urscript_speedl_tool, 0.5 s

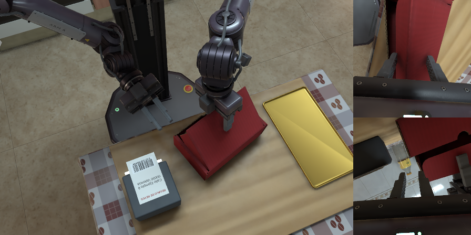R -38 720 308, 60 13 -79, 79 -28 55, 24. L 104 699 311, 12 98 -15, 62 -19 -76, 57. Base. Camera 840, 0 91 41, 100 0 0

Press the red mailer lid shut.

speedl(in_tool([-0.005, -0.048, 0.002, 0.05, -0.17, 0.69]), a=5) # right
rq_move(199) # right
speedl(in_tool([0.000, -0.032, 0.042, -0.39, -0.01, 0.00]), a=5) # left
rq_move(124) # left
set_base([0.000, 0.000, 0.000])
